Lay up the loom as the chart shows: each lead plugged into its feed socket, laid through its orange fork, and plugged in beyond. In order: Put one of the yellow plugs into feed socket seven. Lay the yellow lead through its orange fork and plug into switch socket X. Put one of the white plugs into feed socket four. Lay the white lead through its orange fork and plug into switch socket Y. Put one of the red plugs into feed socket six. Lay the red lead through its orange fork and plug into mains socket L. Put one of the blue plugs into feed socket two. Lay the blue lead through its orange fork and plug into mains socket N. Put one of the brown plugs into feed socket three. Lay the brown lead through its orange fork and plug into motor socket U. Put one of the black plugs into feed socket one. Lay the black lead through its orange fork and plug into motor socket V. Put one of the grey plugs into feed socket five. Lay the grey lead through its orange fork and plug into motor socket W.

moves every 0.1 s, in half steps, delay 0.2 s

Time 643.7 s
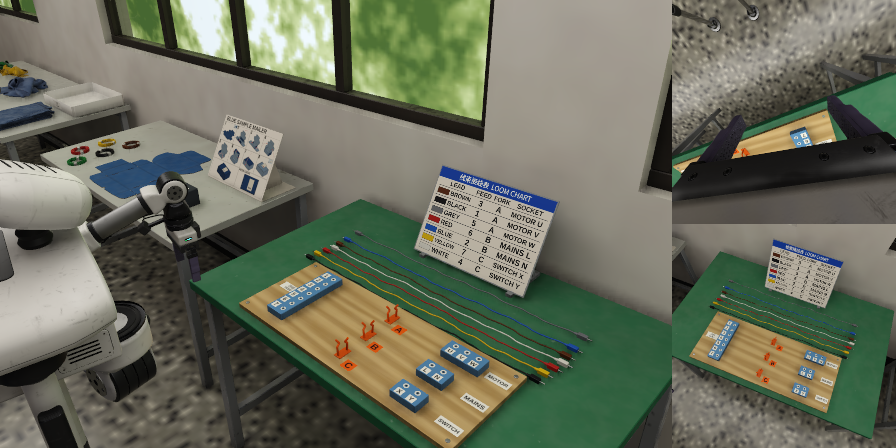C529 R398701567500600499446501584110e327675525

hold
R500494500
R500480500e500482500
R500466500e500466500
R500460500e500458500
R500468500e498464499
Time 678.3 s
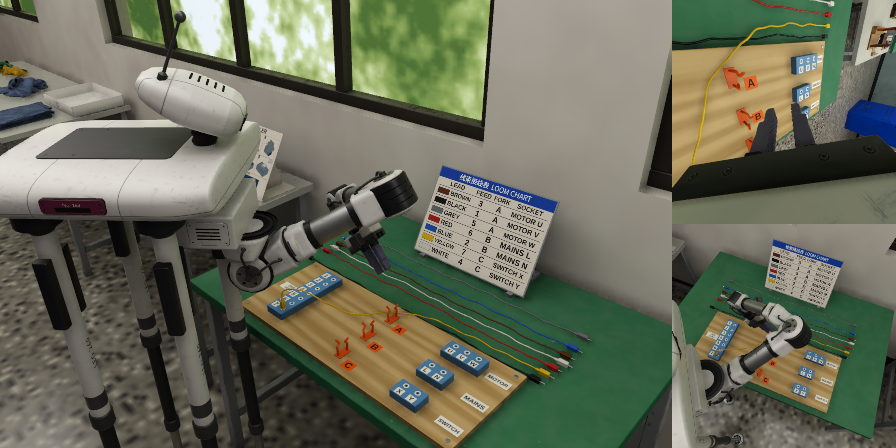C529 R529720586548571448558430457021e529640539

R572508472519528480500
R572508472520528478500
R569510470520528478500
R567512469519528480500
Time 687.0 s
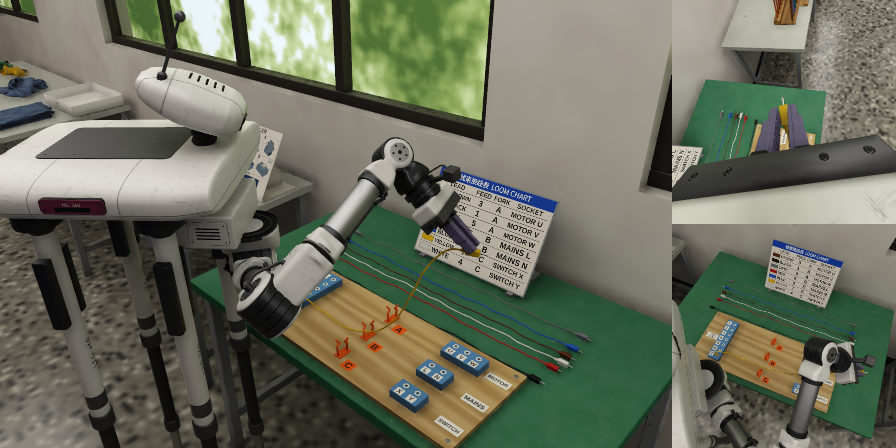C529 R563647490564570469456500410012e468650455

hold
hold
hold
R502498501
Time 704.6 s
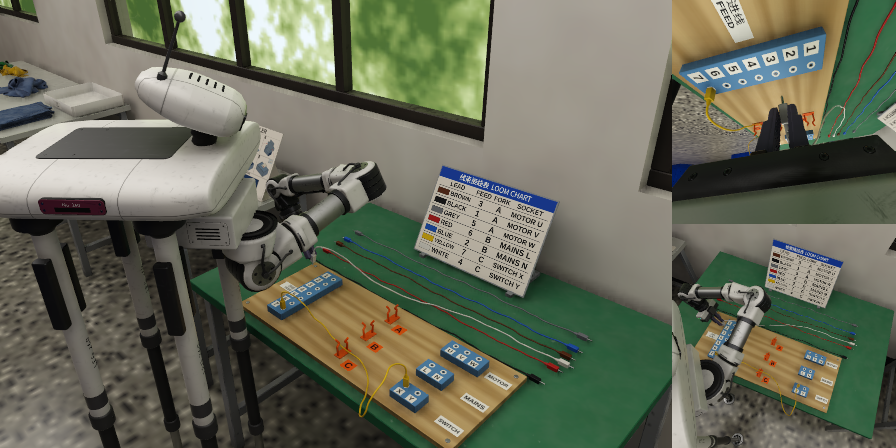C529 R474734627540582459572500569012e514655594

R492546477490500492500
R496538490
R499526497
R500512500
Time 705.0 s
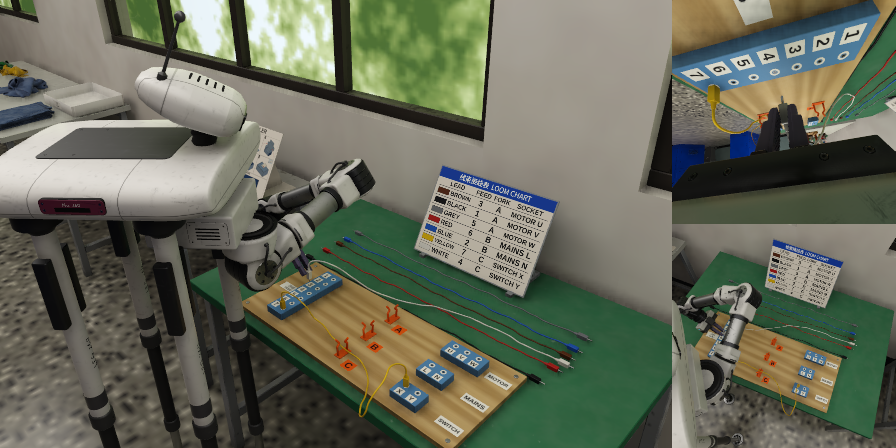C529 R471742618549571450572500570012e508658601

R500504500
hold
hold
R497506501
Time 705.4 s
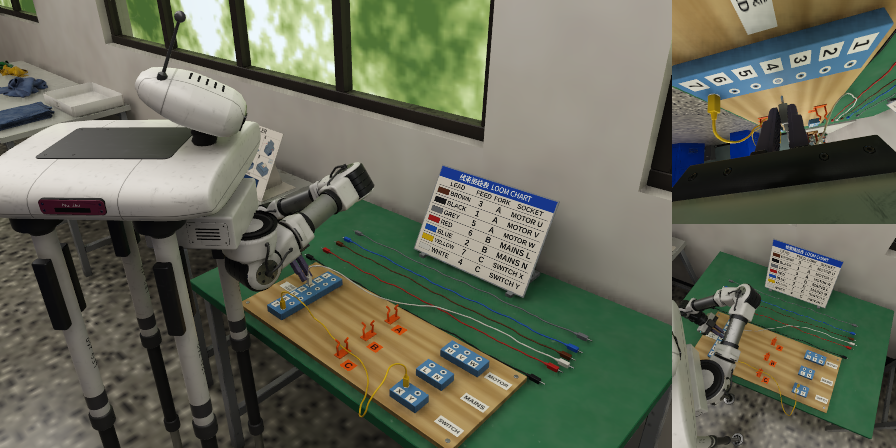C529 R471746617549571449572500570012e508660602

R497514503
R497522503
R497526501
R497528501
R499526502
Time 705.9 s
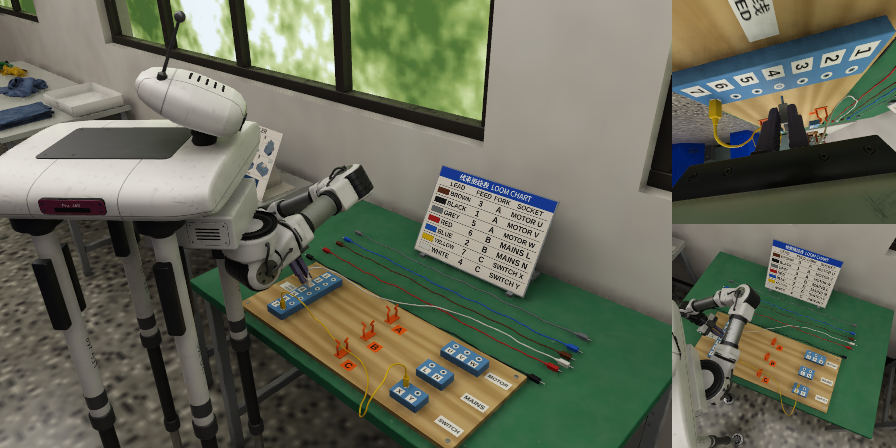C529 R470748618549571449572500570012e508662603

R500524500
R500524500
R500522500
R500522500
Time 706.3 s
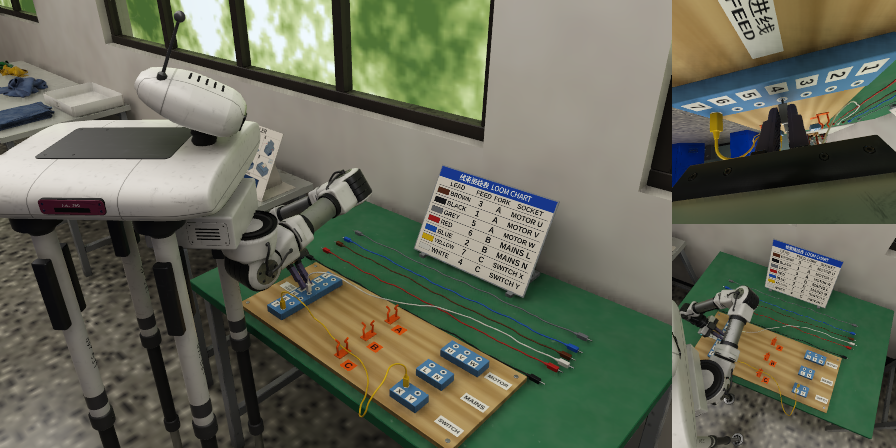C529 R470753618550570449572500570012e507666605

R500516500
R500514500
R500510500
R500504500
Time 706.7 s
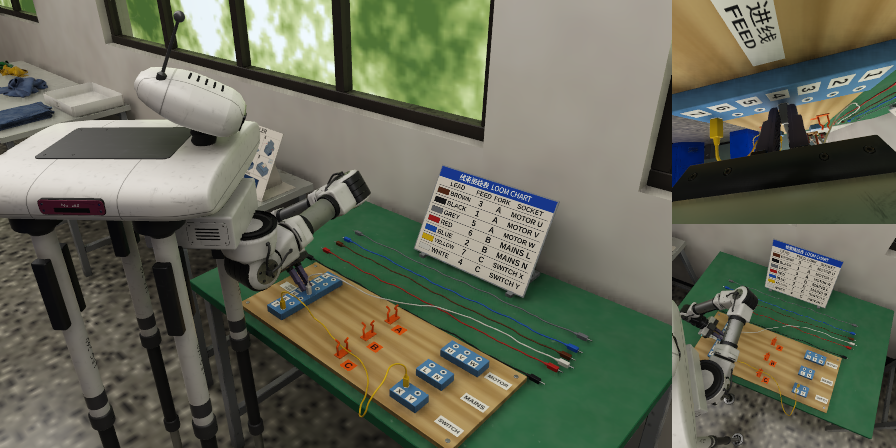C529 R470755618550569448572500570012e506667606

R500500500
R500498500
hold
hold
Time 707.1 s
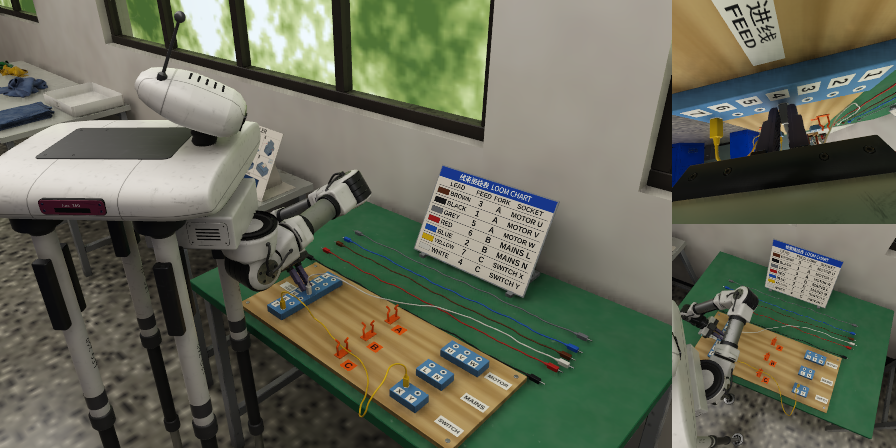C529 R470755618550570449572500570012e506667605

R500498500500502500510
R500498500500502500509
R500498500500500500500
hold
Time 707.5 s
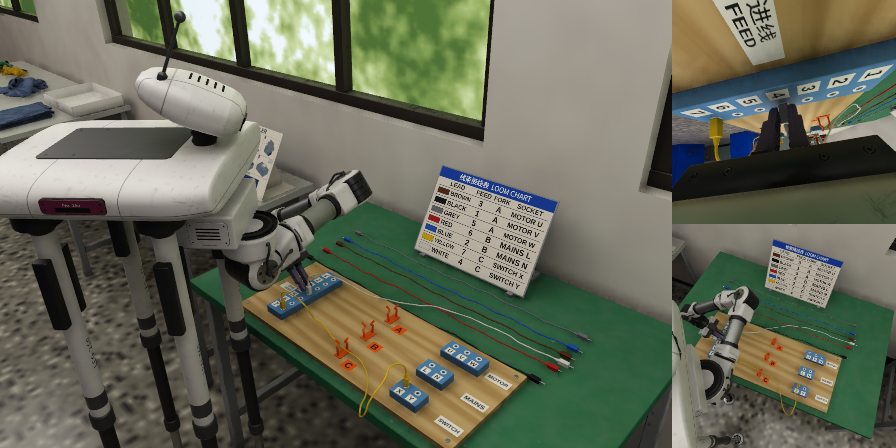C529 R470755618549571449572500569012e507667605

hold
hold
R498496504
R495486507
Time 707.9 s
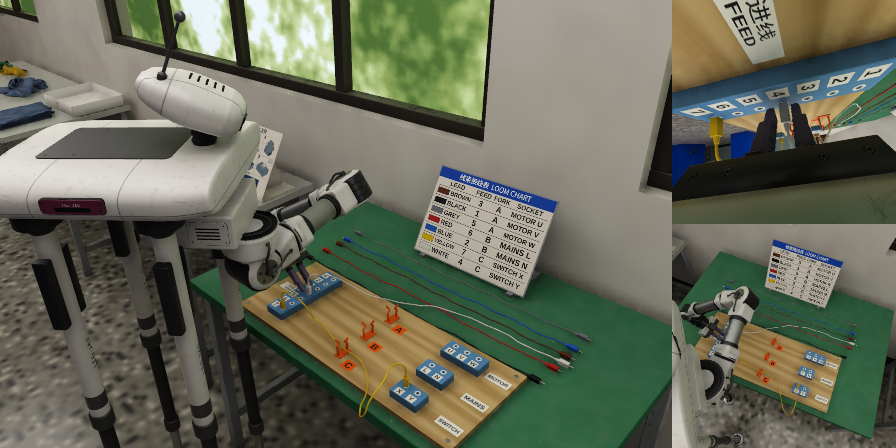C529 R470754618549571449572500569021e507666605

R489470511e484470506
R485454515e473442508
R487442516503504497500e475438503
R497436512507508494500
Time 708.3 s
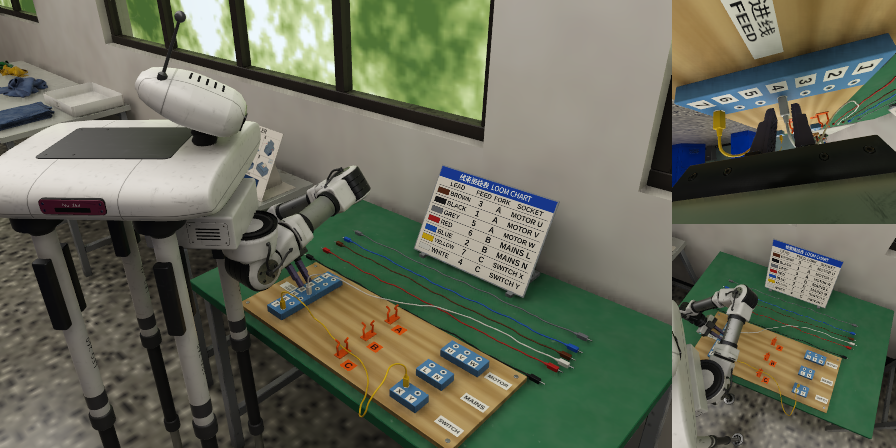C529 R468749620549571449572500569021e504660606

R515436500508514490500
R532438490512520486500e524460462
R544442482516526483500
R555448477519528480500
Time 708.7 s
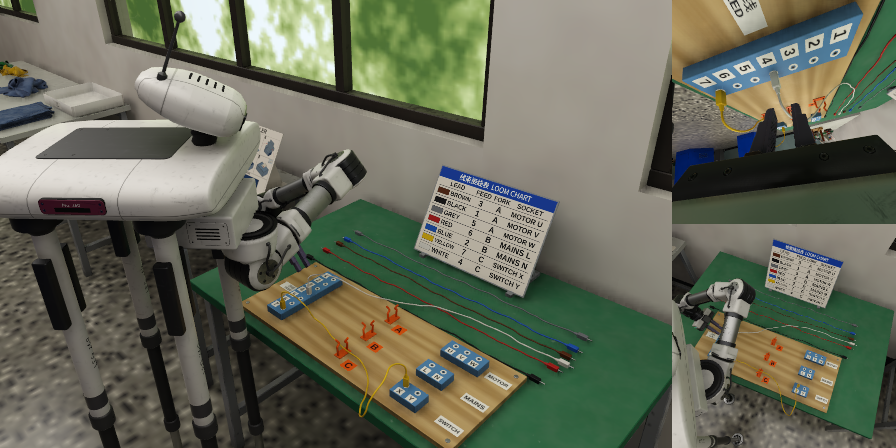C529 R469737621549571449577493564021e503652604

R561454473519528480500
R564460470517528479500
R567470469517530479500e540482436
R571478469519530480500e551506435
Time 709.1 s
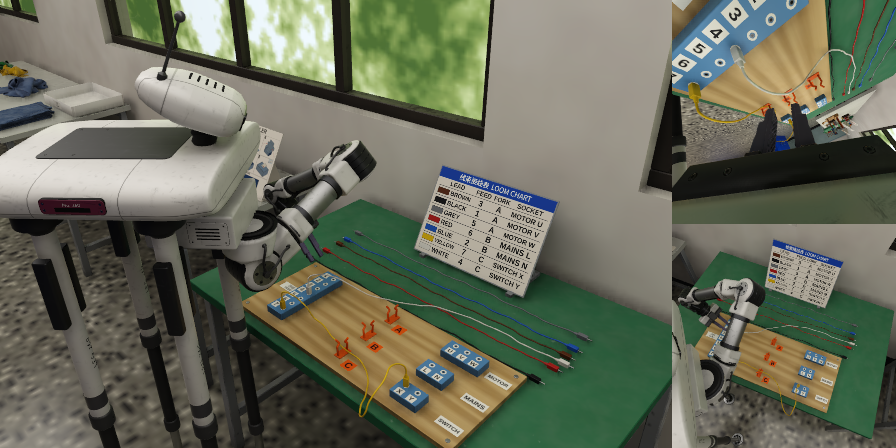C529 R481726616549571450585473545021e509642592

R574486468519528480500e543500433
R577490467517528479500e531488435
R577492467517528479500e535502432
R577492467520530478500e533504431
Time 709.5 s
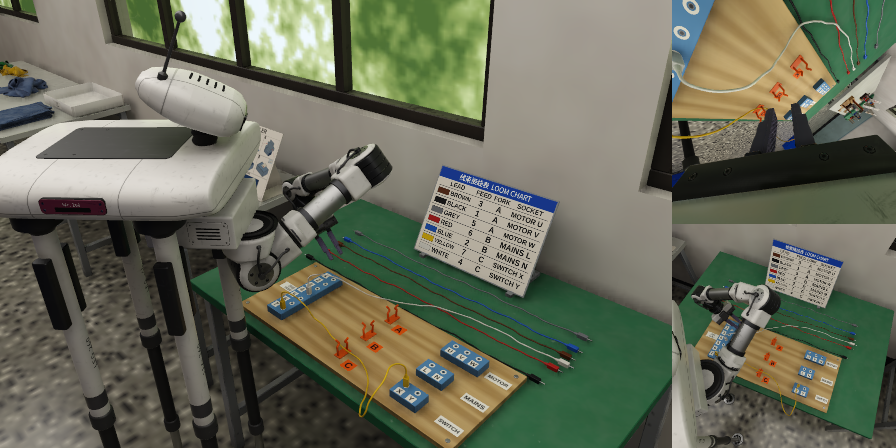C529 R496722610549571449587456522021e518639578

R577496465520528478500
R579494466519528480500e516488435
R577494467519528480500e524508432
R578496468519528480500e523514434
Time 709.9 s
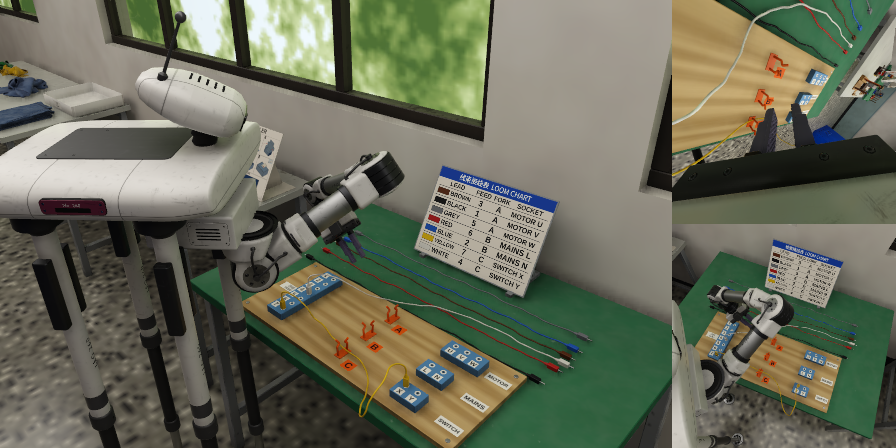C529 R512721602549571449581442497021e524638564

R577500465517528479500e515504439
R577498467518528477500
R574500468520528478500
R577502467520528478500e504502448
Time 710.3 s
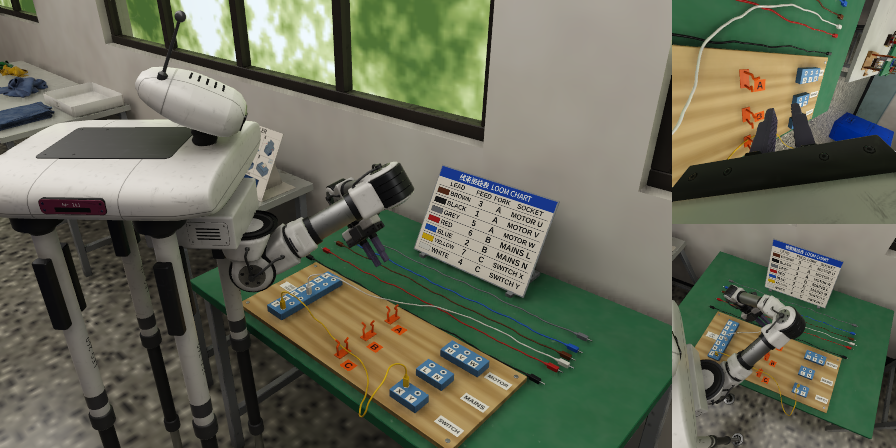C529 R528720595548571448569433472021e528639550

R577504467519528480500e514524441
R574506468519528480500e515530443
R574506468519528480500
R574506468520528478500
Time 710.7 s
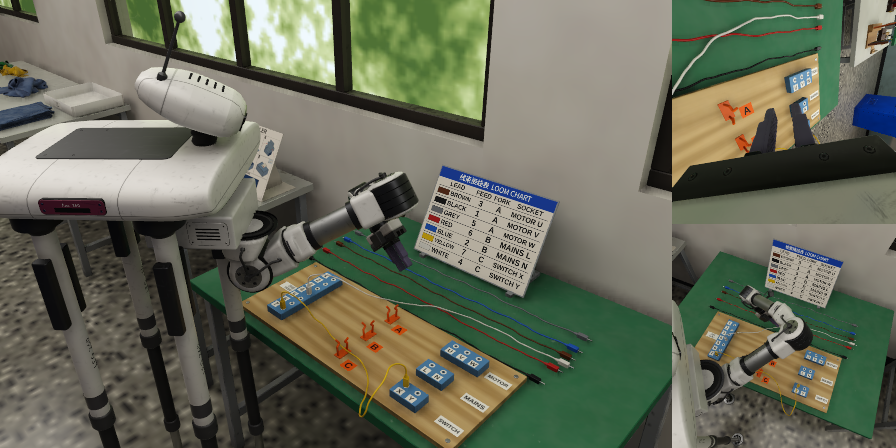C529 R544721589548571449550430450021e529640539

R574508468520528478500
R574510468519528480500
R574512468519528480500
R572514467519528480500
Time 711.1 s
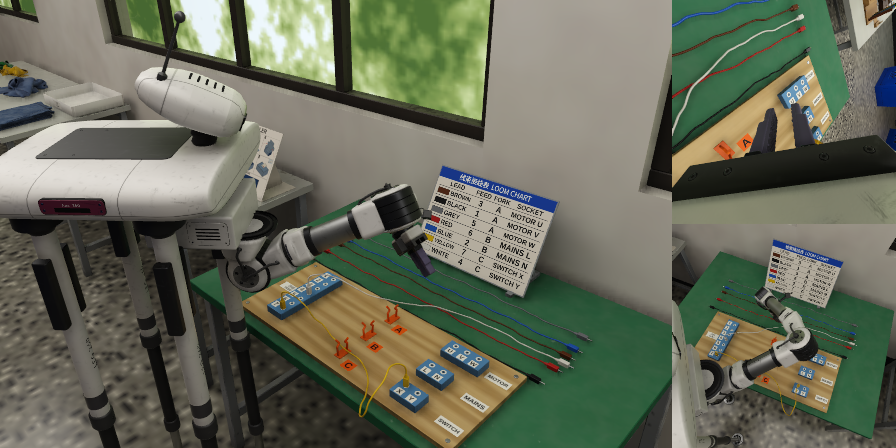C529 R559722582548571449527432432021e530643530

R571516469520528478500
R571516469520528478500
R571516469519528480500
R571516469519528480500
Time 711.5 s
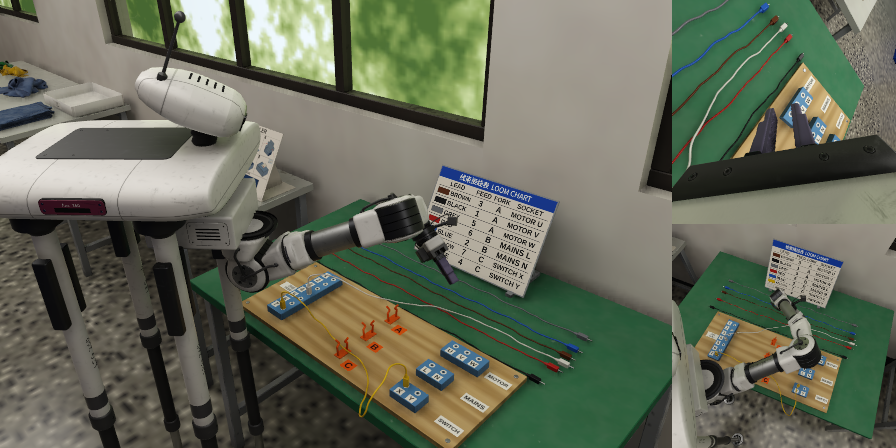C529 R576726574548571448499442419021e531648523

R571516469520528478500
R571518469520526478500
R571518469519526480500
R571518469519528480500
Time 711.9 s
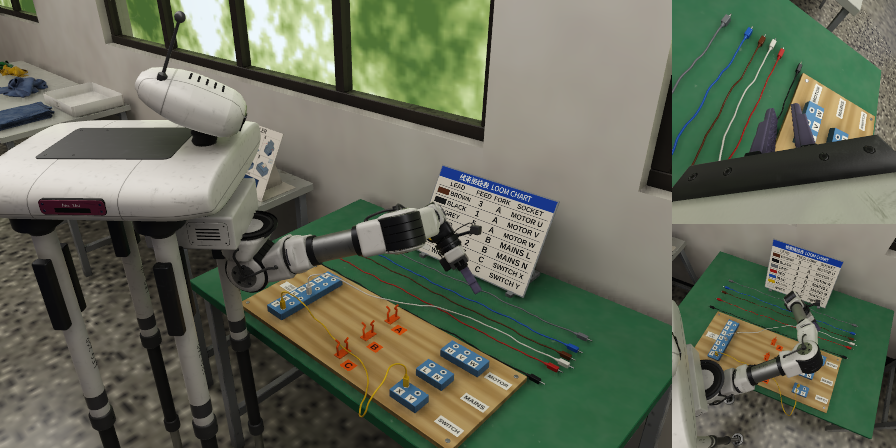C529 R590729569548571449476454414021e532652520

R571516469520528478500
R571516469520528478500
R571516471519528480500
R571516471519528480500
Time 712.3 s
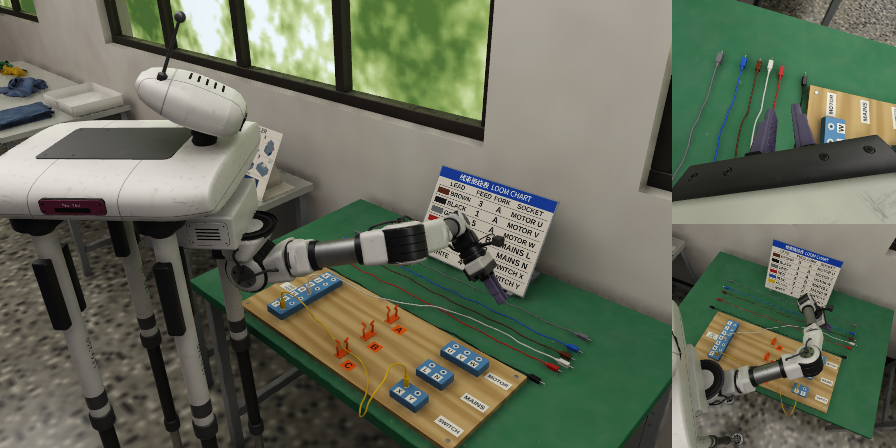C529 R604733562548571449453471416021e533658518

R568520472519524480500
R562526470517522481500
R555534471512518486500
R548542474509514489500
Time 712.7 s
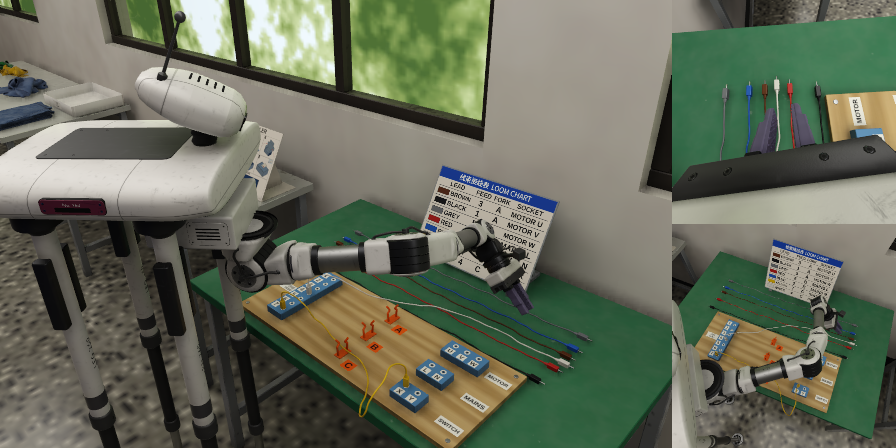C529 R620738555548571449433492426021e536668519

R540550478508508492500
R531554478504504495500
R521550481
R514536486
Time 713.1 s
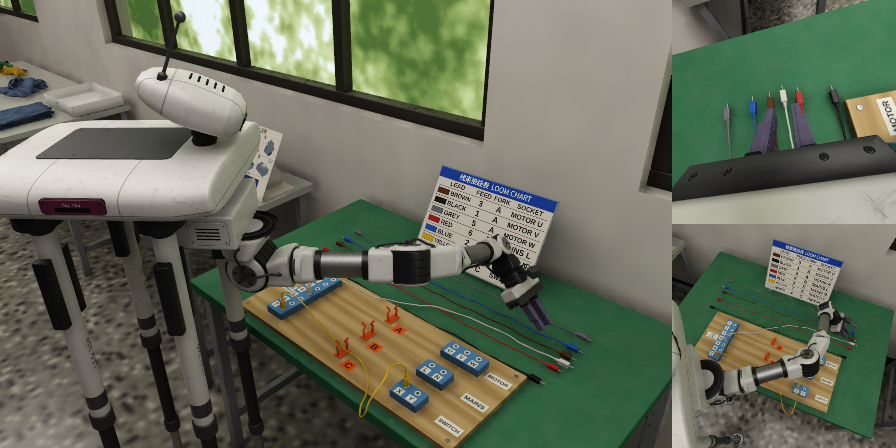C529 R628746550548571449428499431021e537674521

R508520492
R503508499
hold
hold
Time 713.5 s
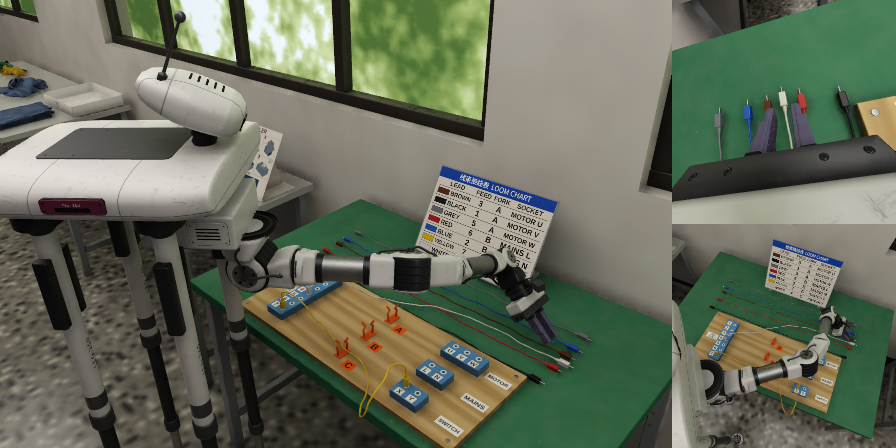C529 R631753547548571449427500431021e537680523

hold
R508508492
R517516485
R527530477
R534538471
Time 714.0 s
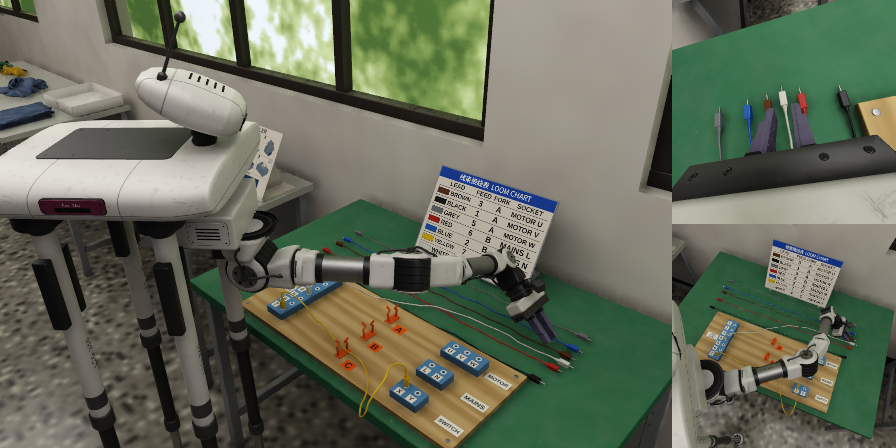C529 R631754547548571449427500431021e537680523

R529540471
R521536481499500497500
R510528491
R506518496
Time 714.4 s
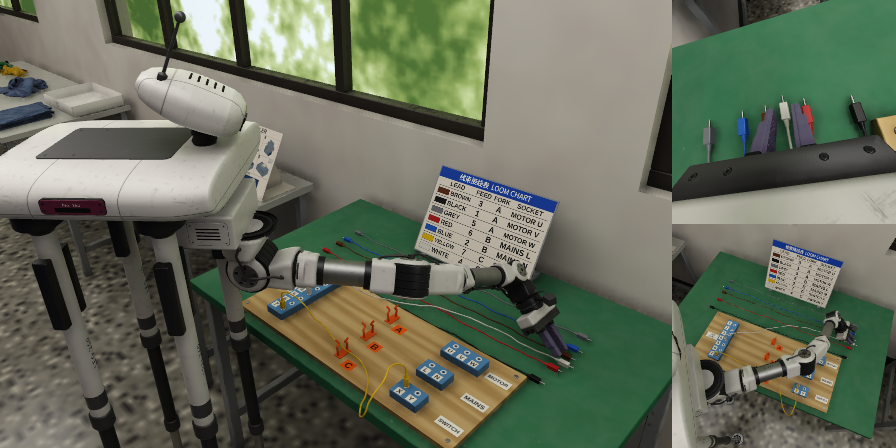C529 R637761541548571449427500431021e537687526

hold
R501502498
R500500500
R500500500500500500479
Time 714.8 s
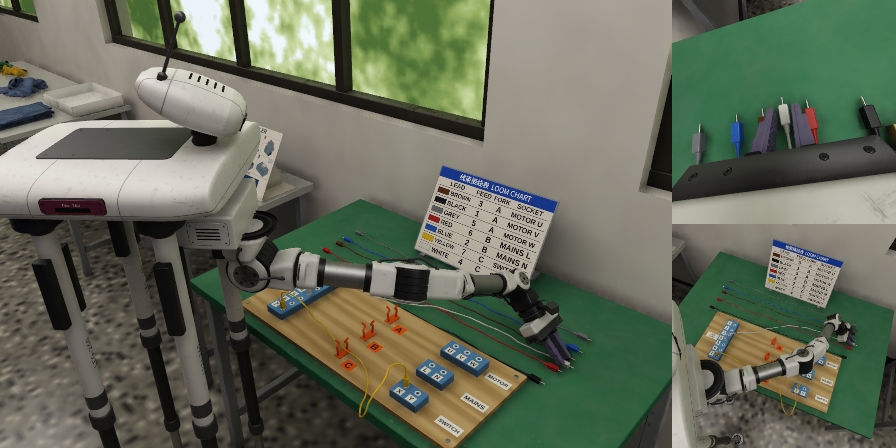C529 R639765540549571448427500431021e537690528

hold
hold
hold
hold
hold
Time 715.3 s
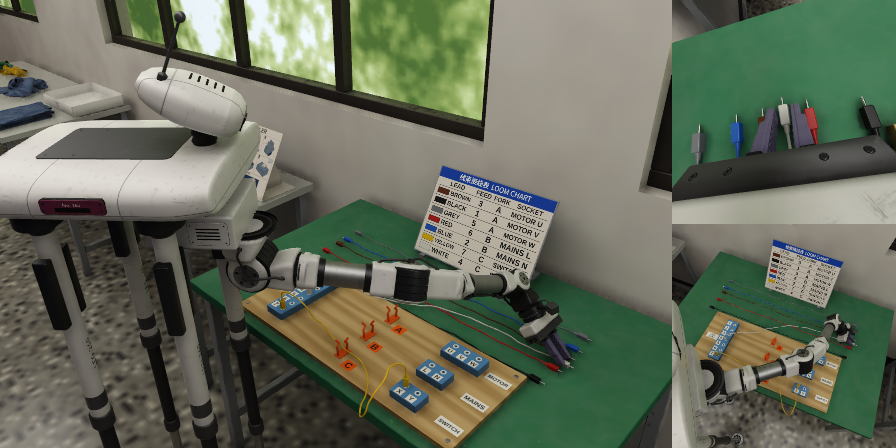C529 R639765540549571448427500431012e537690528

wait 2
R497486501
R496468505
R489440511
R485416515
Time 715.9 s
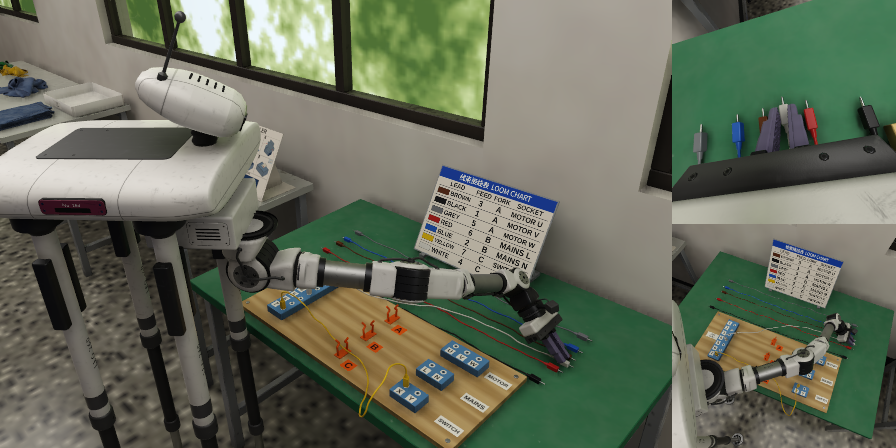C529 R639762541549570448427500431012e537688527

R482396516
R481390514
R485388511499498502500
R487386505
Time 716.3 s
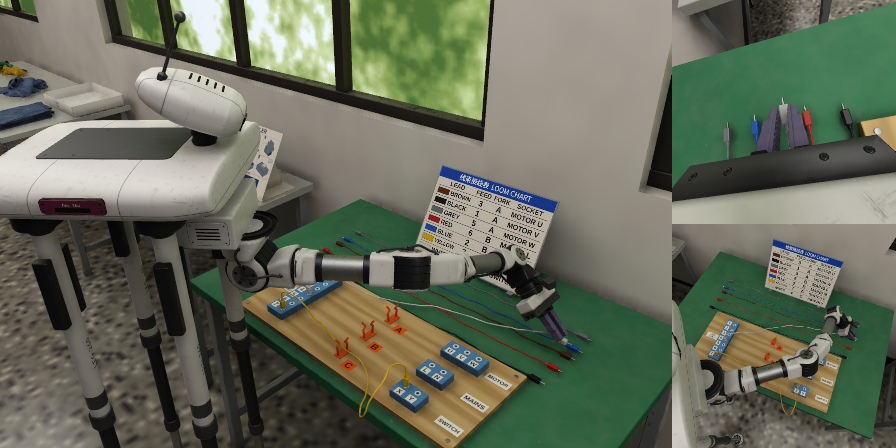C529 R636745543549570449427500431012e537679523

R490386502
R491386501
R491386501500498500500
R491384501
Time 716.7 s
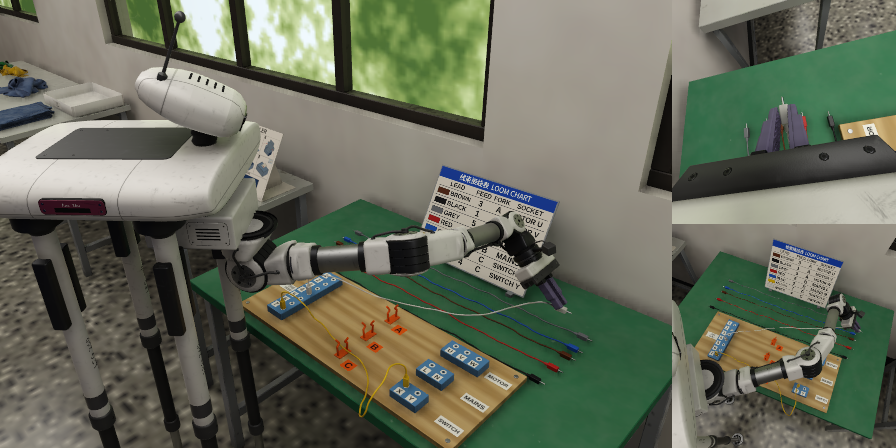C529 R633722545549571449428500430012e535665519

R490384498
R492386499e481440505
R491386501500498500500e485452505
R489388500e488466502
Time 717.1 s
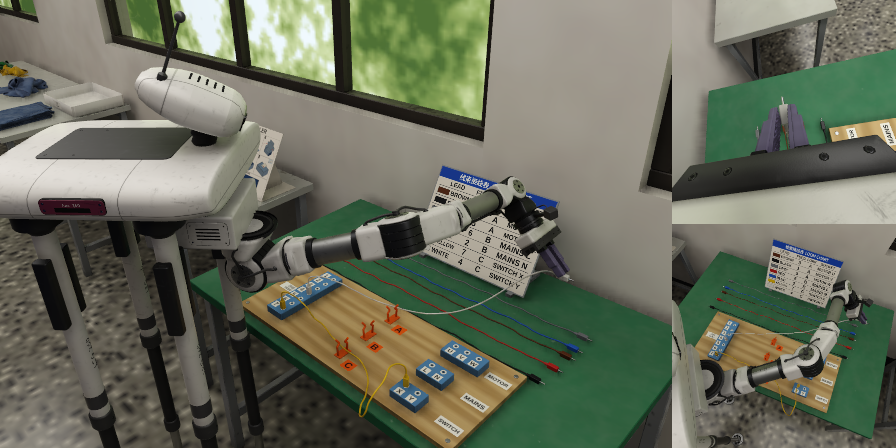C529 R631698544550571450429500430012e532653517

R487396490e490480494
R484404482e489480489
R477418471500498500500e482476475
R470430462e479478463
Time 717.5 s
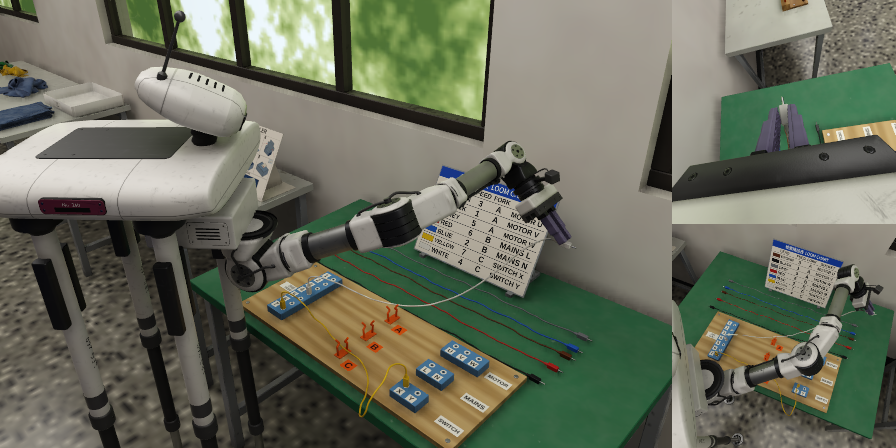C529 R629675544550571451430500429012e529645517

R465446449e477488447
R461460438500498500500e469486435
R454474424e458486420
R446484417499498502500e454502412
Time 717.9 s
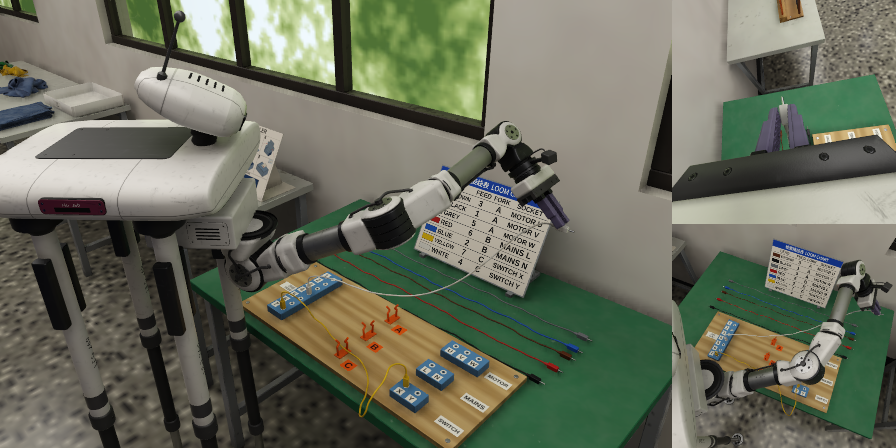C529 R622661535551571451431500428012e525641510

R439494412499496502500e451518404
R436500408e442518404
R433502407500498500500
R429502410500498500500
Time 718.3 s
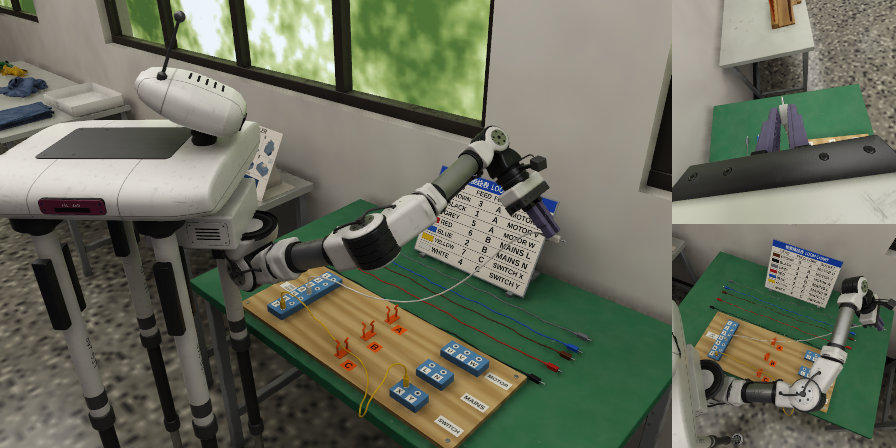C529 R611658517552571452433500426012e515641491

R426502413499498502500
R422502416499498502500
R418504420501498503500
R418504422501496503500
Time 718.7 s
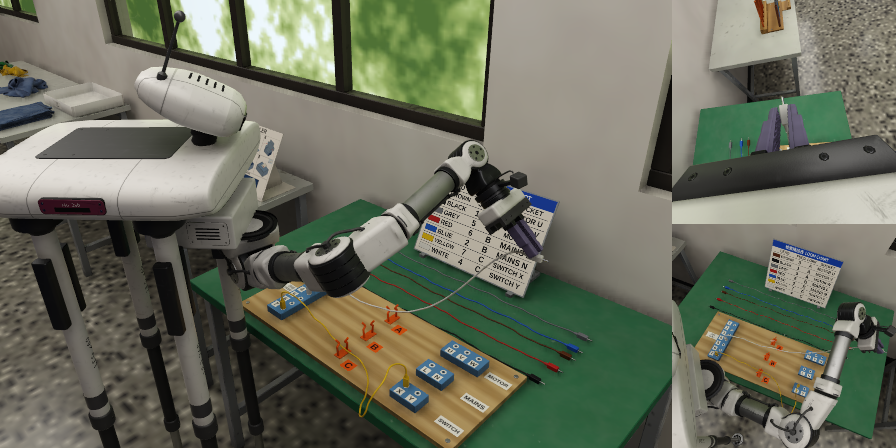C529 R596658499553570453434500425012e499643473

R414506425
R413506429500498500500
R409508432500498500500e392520457
R408510436
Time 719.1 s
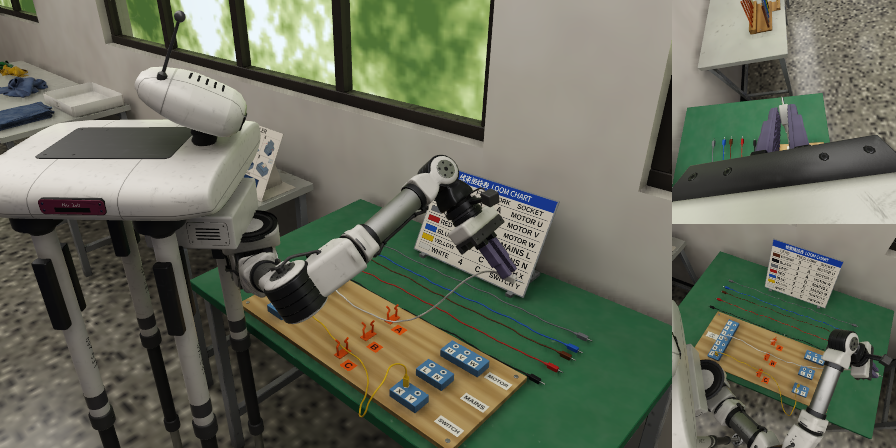C529 R578659483554571454436500424012e480646460

R404512438499498502500
R405514443501496503500
R409514447
R415514454502498501500
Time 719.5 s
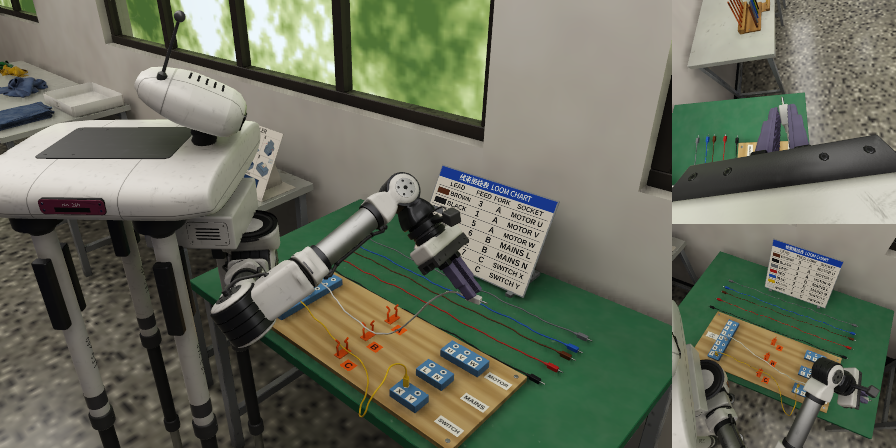C529 R558660470555570455437500422012e457651452

R426514460500498500500
R437512465
R451510473
R461506479
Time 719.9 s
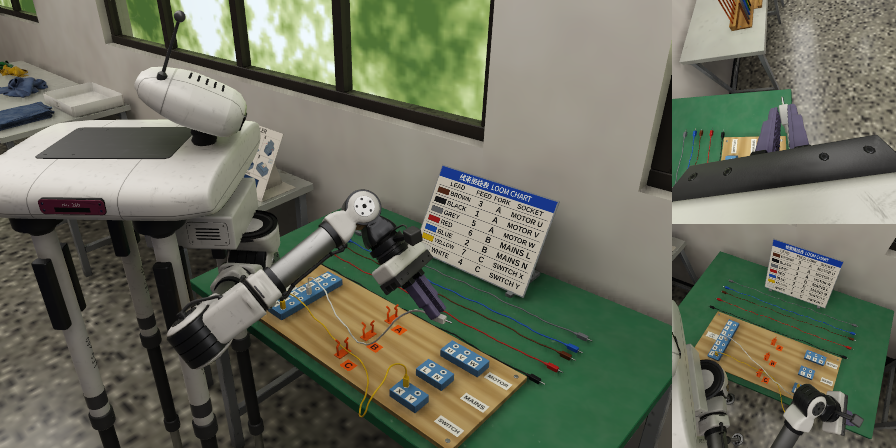C529 R541663460556571457439500421012e437661450

R473504487499498502500
R484502491
R493502495
hold
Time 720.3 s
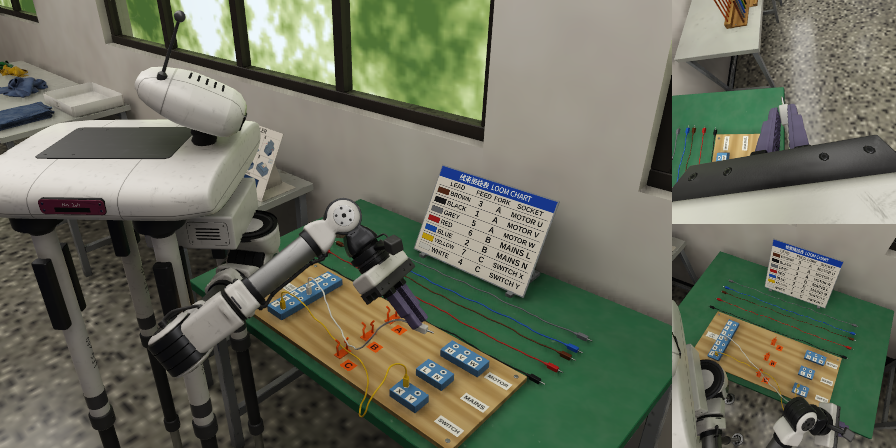C529 R534664457556571457439500420012e428665451

hold
hold
hold
hold
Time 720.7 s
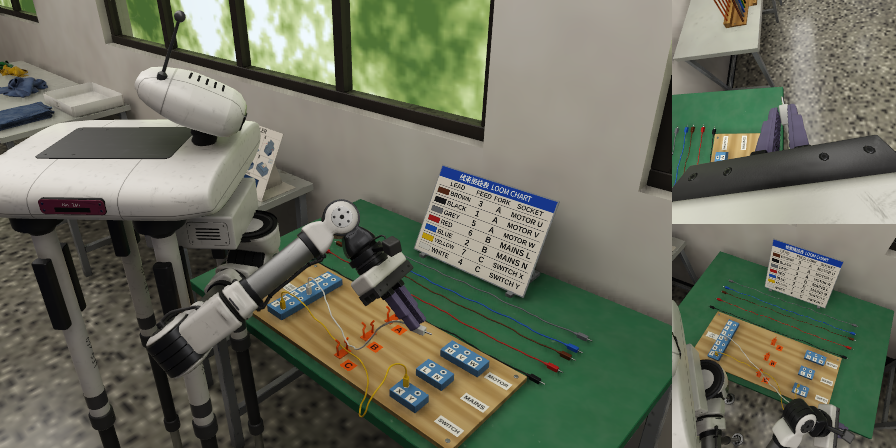C529 R533664456556571457439500420012e427666451

R500516500
R500534500
R498552499
R498562499
R498568499
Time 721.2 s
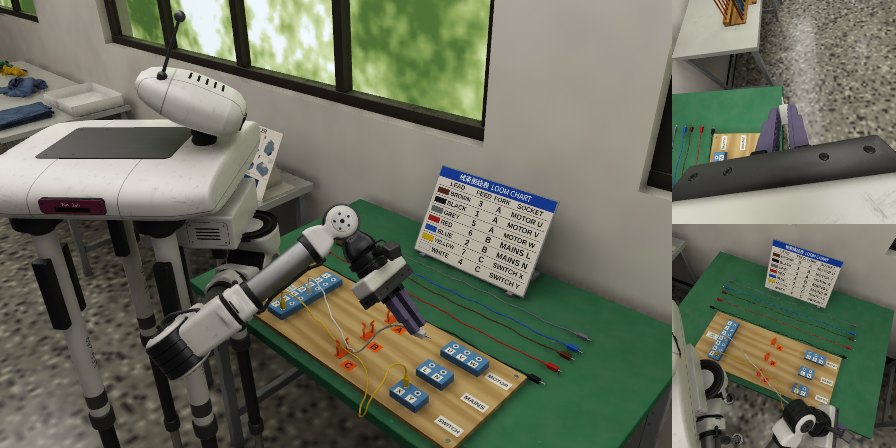C529 R534669456556571457439500420012e426670451

R500572500502500501500
R499572502505500504500
R498570504507500509500
R498560510514500519500
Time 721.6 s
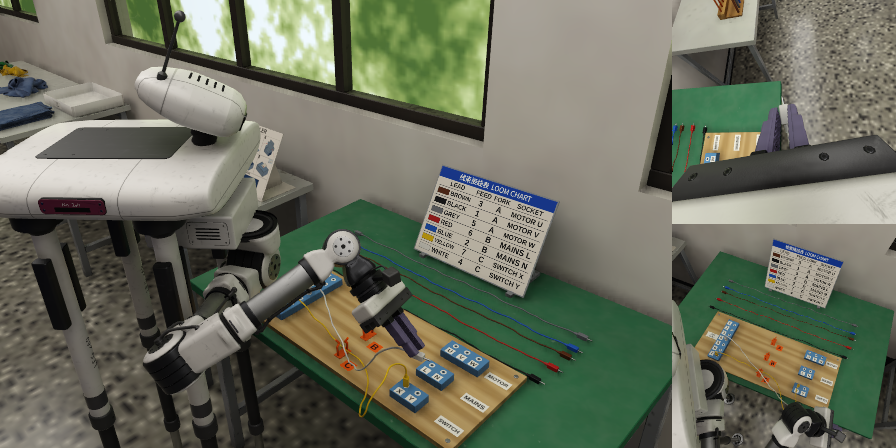C529 R533682456556571457439500421012e424677451

R498550521520500526500
R502534538523500529500
R503522549524500530500
R506512559524500532500e562454491
